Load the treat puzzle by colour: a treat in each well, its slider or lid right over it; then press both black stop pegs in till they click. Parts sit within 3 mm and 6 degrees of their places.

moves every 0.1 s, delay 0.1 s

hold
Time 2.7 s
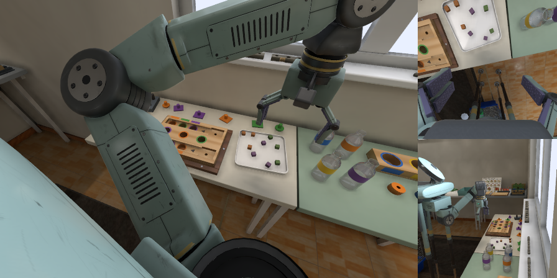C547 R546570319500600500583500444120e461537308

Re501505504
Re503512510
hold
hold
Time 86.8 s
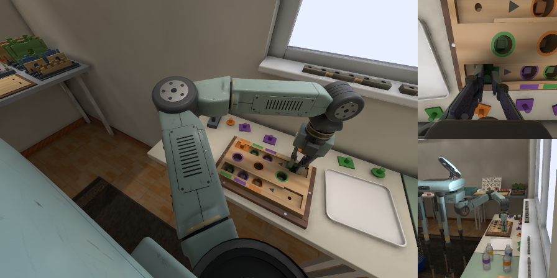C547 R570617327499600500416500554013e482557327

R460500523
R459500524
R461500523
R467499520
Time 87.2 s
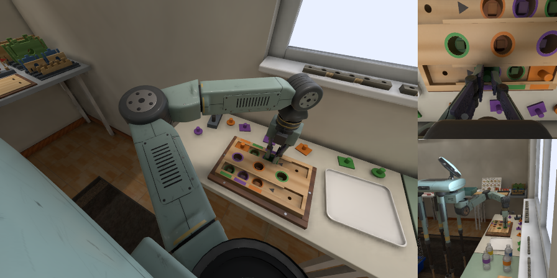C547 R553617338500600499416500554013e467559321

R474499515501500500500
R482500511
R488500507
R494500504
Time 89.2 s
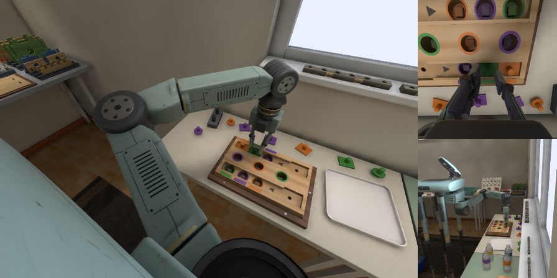C547 R543611345500600500417500556027e458559316

R504497504499517501500
R505500505499519501500
R506500506499519501500
R507500507500519500500
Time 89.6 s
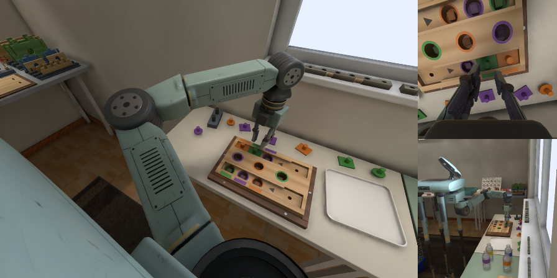C547 R545609347498600499432500573027e462559318

R507500507500519500500
R508500507500519501500
R508500507499519501500
R507500507499519501500e510498505
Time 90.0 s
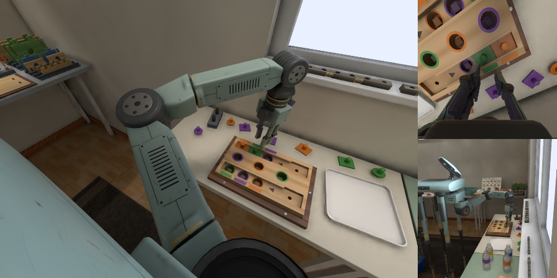C547 R548609350497600499455500589027e466561321

R507500507500518501500e510488502
R507500507501518501500e510488502
R507500507500519501500
R507500507500519501500
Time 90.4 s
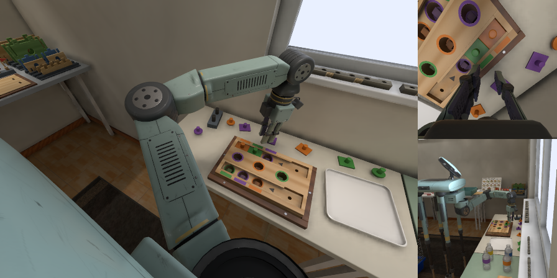C547 R552609353495600499482500598027e470558323

R507501507500518501500
R507500507500518501500
R507500507500519501500
R507500507501519501500
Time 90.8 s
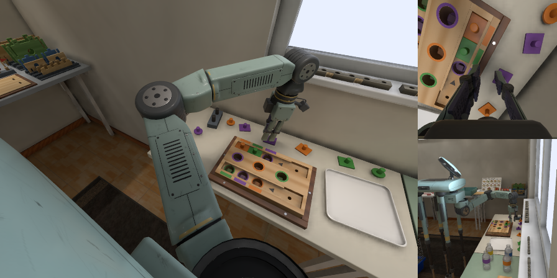C547 R555609356493600500510500599027e475559325

R507500508501519501500
R507500507500519501500
R507501507500519501500
R507501507501518501500
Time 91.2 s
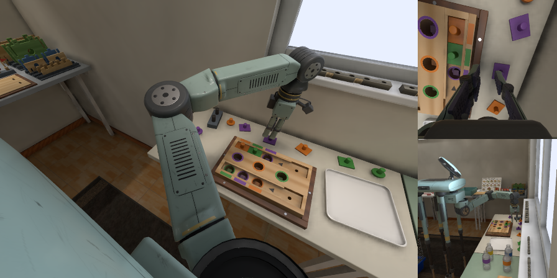C547 R558609359492600503538500592027e479560326

R507500506501519501500
R505500505501519501500
R504501505501518501500
R504501504501518500500
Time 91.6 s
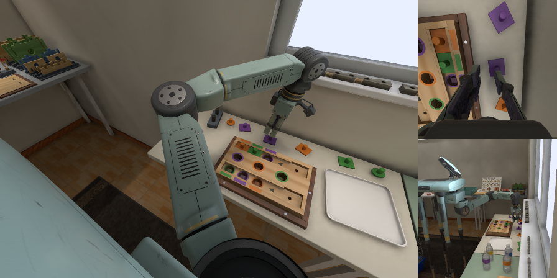C547 R561609362492599506563500578027e481560328

R504502504501518500500
R506505506501517501500
R508509507501515501500
R507516507500509500500
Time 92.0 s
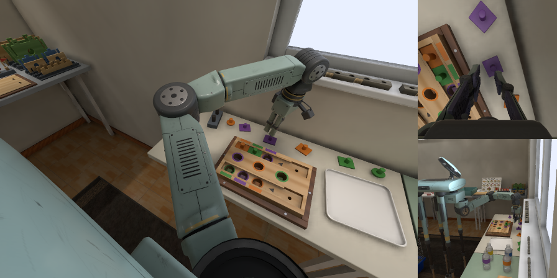C547 R562610363493599509579500561027e483562328

R504520505
R503514502
hold
hold
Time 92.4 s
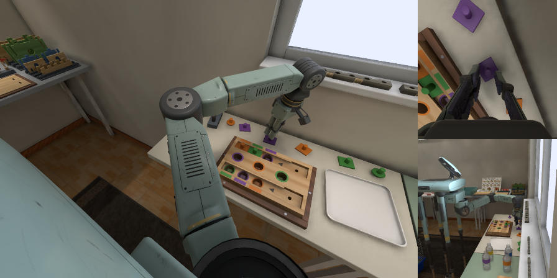C547 R565617366494599510586500552027e484565329

hold
R499505501
R499510502
R499512501
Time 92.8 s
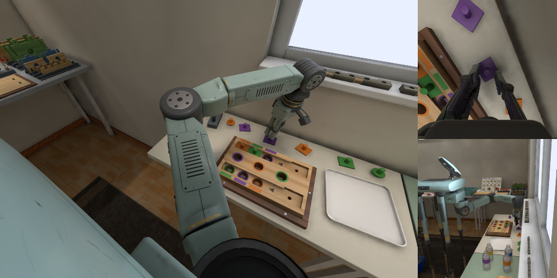C547 R565618366494599510585500552027e484565329

R500511500
R500507500
R500504500501500500480
R500502500
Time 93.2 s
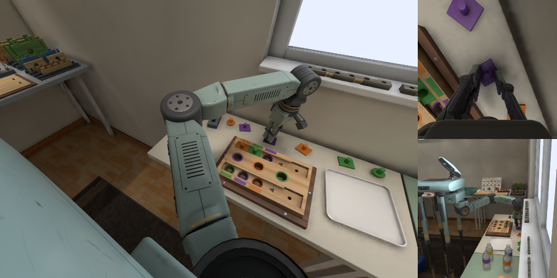C547 R565622366494599510585500552027e484567330

R500501500
hold
hold
hold
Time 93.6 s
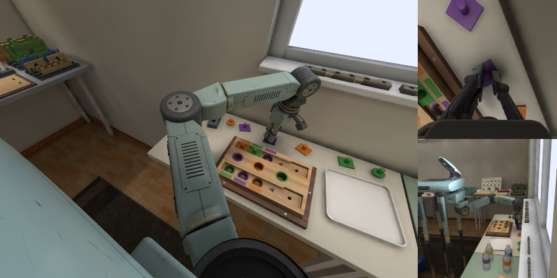C547 R565623366494599511585500552015e484568330

R500495500
R500486499
R502473494
R504464487
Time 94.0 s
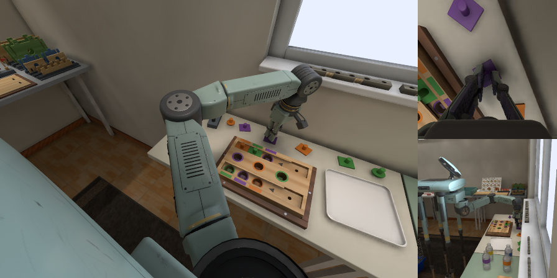C547 R565622366494599511585500552014e484566329

R508468471501501500500
R512478457502501499500
R514490450502502499500
R515497447501502499500e503497500
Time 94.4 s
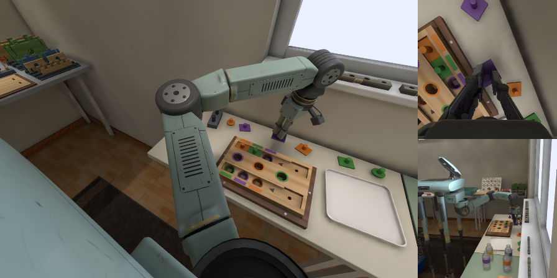C547 R568608355495599513586498551014e483559328

R515501447501502499500
R515502447501501499500
R512506458501501499500
R509511469501501499500
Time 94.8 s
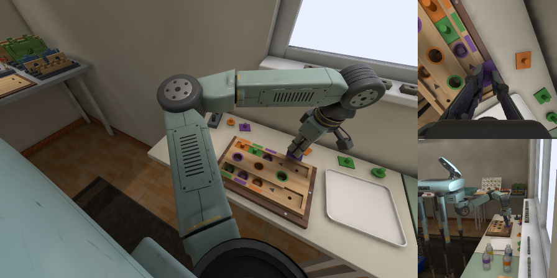C547 R574607332497599516587495549014e486556328

R505513484
R501512495
R500507500
hold
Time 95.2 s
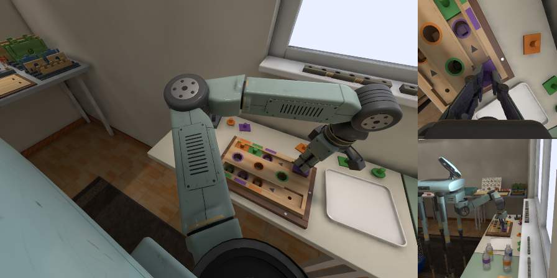C547 R576612323497598517588494548014e489557329

R500500500
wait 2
R500501501
R499502502
R499503502
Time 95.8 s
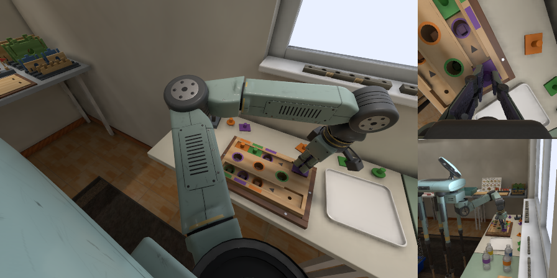C547 R576612324498598517588494548014e489558329

R500504500
R500503499
R499502499
R499502500497500502500
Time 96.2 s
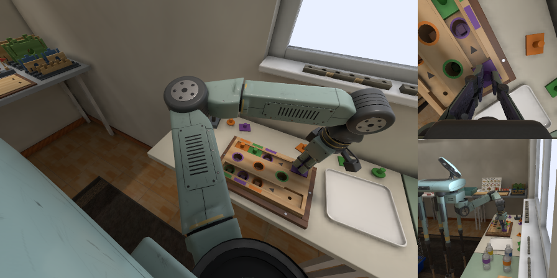C547 R576614324498598517588494548014e488558329

R501503501494500504500
R501504501495500503500
R501505501
R500504500
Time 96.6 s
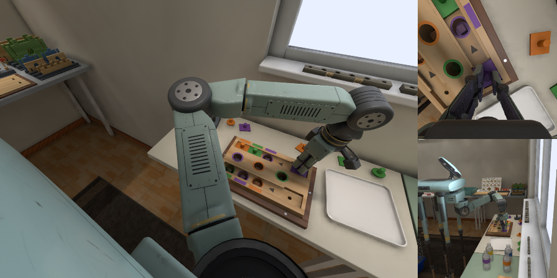C547 R576615324494599511588500548014e490559329

R499504500
R497502502
R495501503
R496501503
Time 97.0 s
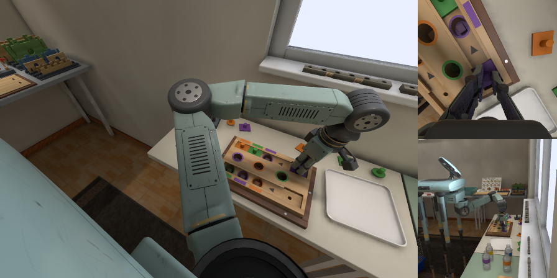C547 R575616324494599511588500548014e490560330

hold
hold
hold
R486500508
R473500516
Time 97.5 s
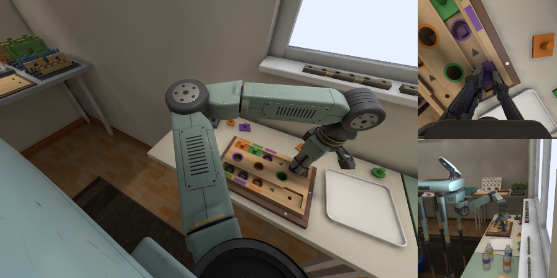C547 R574616325494599511588500548014e489560329

R466500520
R465500520
R471500517
R477500513
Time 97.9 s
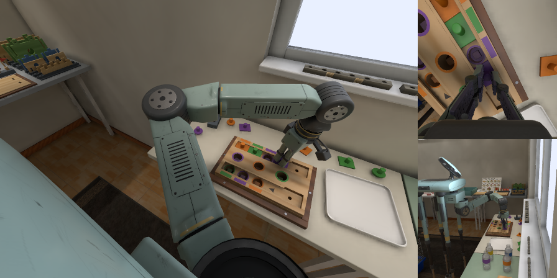C547 R561616333494599511588500548014e475562325

R484500510
R489500507
R494500503
hold
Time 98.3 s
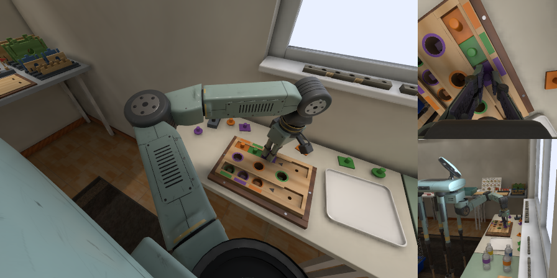C547 R554616338494599511588500548014e467563323

hold
hold
R500500501500500501510
R500500501500500501509
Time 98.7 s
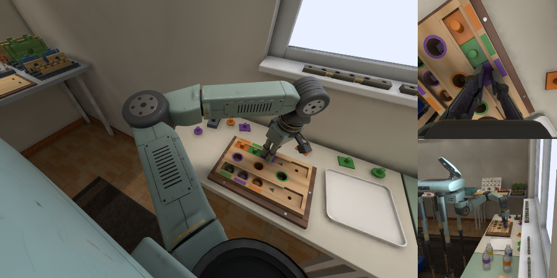C547 R553616338494599511588500548014e467563322

R500500500500500500500
hold
hold
hold
R500492500500500500505
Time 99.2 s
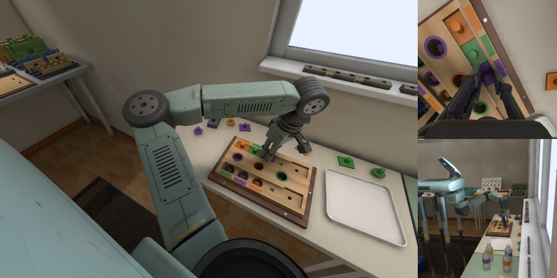C547 R553616338494599511588500548023e467563322

R501484500
R506479500500501500500
R515479500500503500500
R528486500501509500500
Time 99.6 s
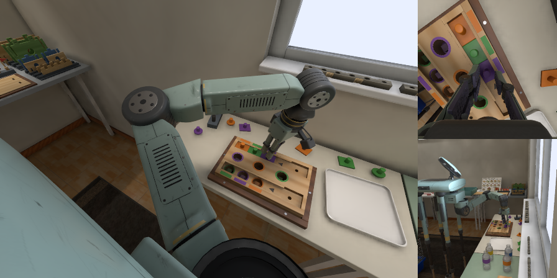C547 R554611338494599511588500547028e469560322

R540495499501515501500
R548500499501517501500
R551500500501517500500
R552500500502518500500
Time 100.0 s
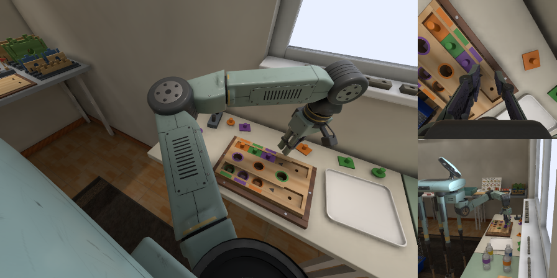C547 R567607337495599513594501533028e483557327

R551501499502517500500
R552500499502517499500
R551500500501517499500e544506504
R551500500501518499500
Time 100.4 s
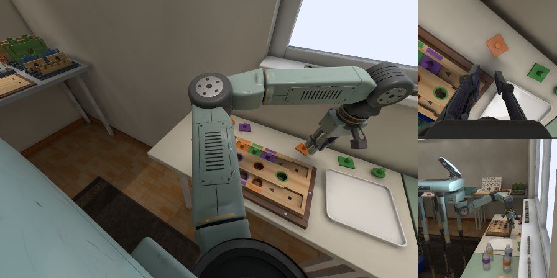C547 R592607337499599516600501505028e504557331

R552501499502518499500
R549501499502518499500
R544502500502517499500
R537509501501513499500
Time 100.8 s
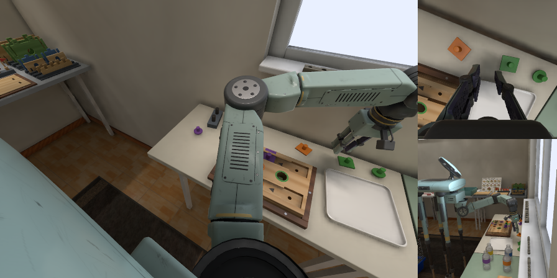C547 R614607336503598517598501478028e523559330

R528518500501509499500
R517522500
R508520500
R502513501
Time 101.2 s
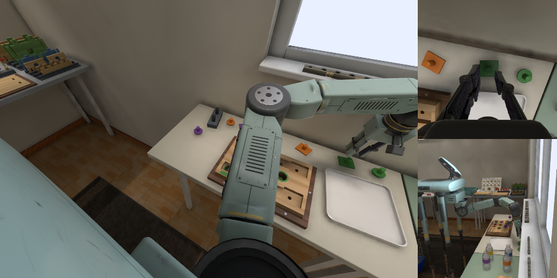C547 R627613335506598518593501464028e533563328

hold
hold
hold
R500509500
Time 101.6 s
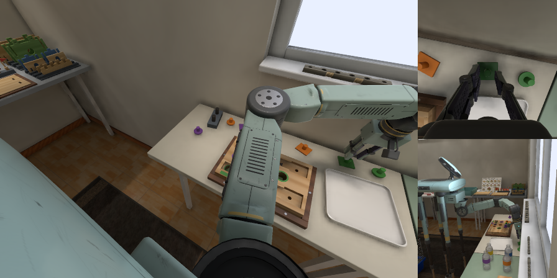C547 R628617336507598518593500464028e534564328

R501517500
R501515501
R501507500500500500480
R500503500
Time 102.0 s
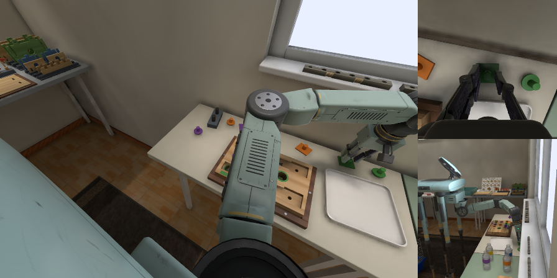C547 R628622336507598518593500464028e534567329

hold
hold
hold
hold
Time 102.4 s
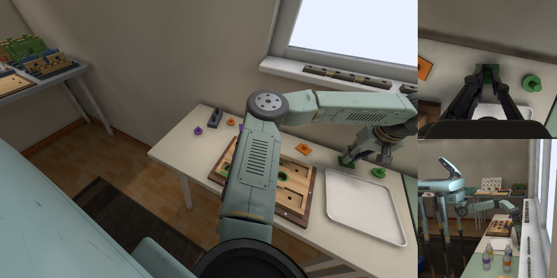C547 R628623336507598518593500465015e534567329

R500494500
R499486499
R494473497
R489465494
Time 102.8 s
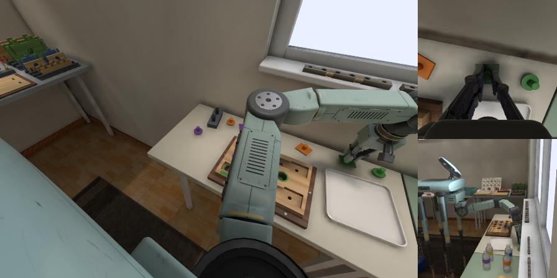C547 R628620336507598518593500465014e534566329

R485470492500495500500
R484483492499489500500
R488492493499485500500
R492496496499482501500
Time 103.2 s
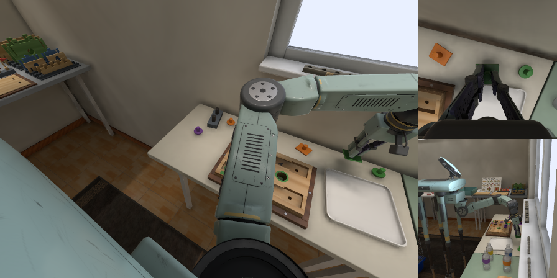C547 R622608333506598518596500472014e529559329

R493498496499482501500
R493499496500482500500
R491499496500481500500
R490499495499481500500e499499500
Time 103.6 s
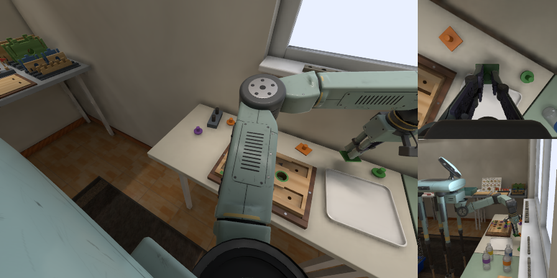C547 R618607331500598518600500498014e529557328

R488499494499482500500e496501501
R486500492500481500500
R486500492500481500500
R486500492499482500500
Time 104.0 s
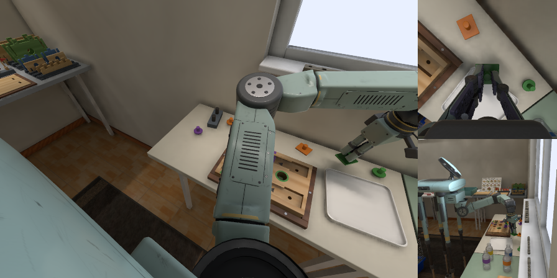C547 R613606328496598517596500527014e527556328

R485500492499482500500
R485500492499482501500
R485500492499481501500
R486500492499481500500
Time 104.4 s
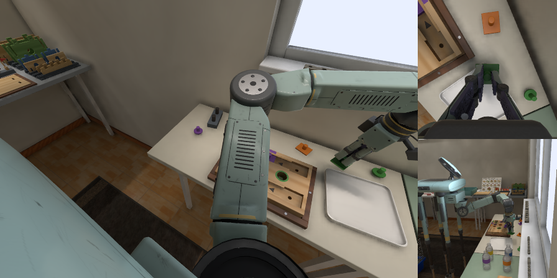C547 R607606325491599515585500552014e523555329

R486500492500482500500
R486500492500481500500
R486500492499481500500
R486500492499482500500
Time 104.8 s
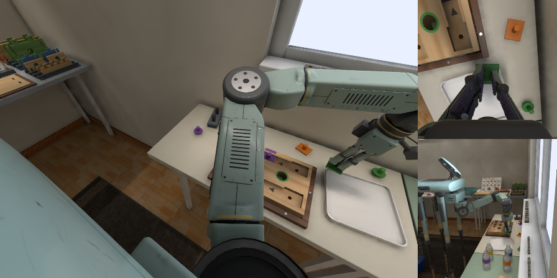C547 R601606322488599512570500572014e519553329

R486500493500482500500
R486500492500482499500
R485500492500481499500
R485500492499481500500
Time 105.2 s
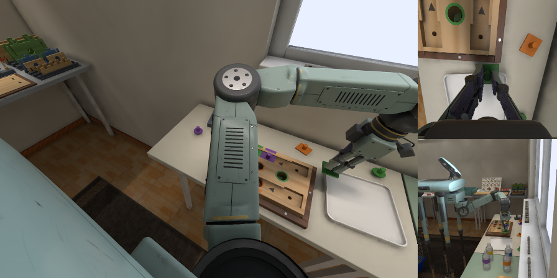C547 R594606318486599507544500590014e514552329

R486500492499482500500
R486500492499482500500
R486499492500481500500
R486499492500481500500
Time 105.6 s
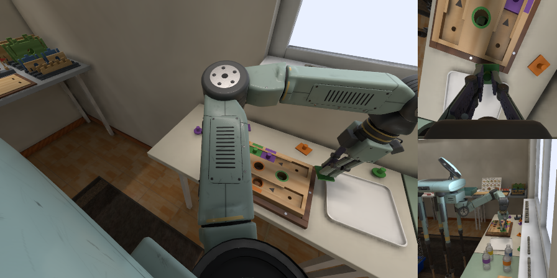C547 R588606315485599502517500599014e508550328

R486500492500482500500
R486500492500482500500
R486500492500482499500
R485500492500481499500
